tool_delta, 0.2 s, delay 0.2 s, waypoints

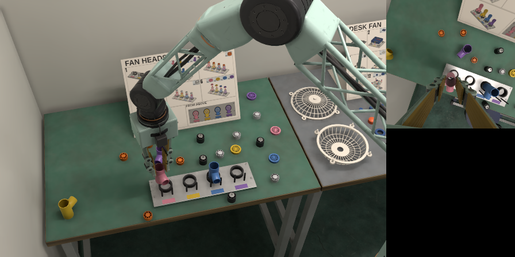R -125 1201 890, 0 100 0, 91 0 42, 34. Base. Camera 2144, -1 75 66, 100 1 0

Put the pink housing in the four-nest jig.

R500513518500500532494 B500500500
